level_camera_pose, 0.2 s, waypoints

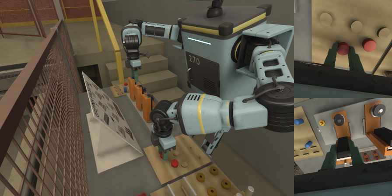R -86 380 842, 0 100 0, 40 0 -92, 29. L 44 531 426, 1 100 0, 39 -1 -92, 26. Base. Camera 546, -2 52 85, 100 4 0
R479595460500600500540500408029 L511633356501600500539499408026 B500500500

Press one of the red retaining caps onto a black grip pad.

R479596460500600500540500408000 L511633356501600500539499408000
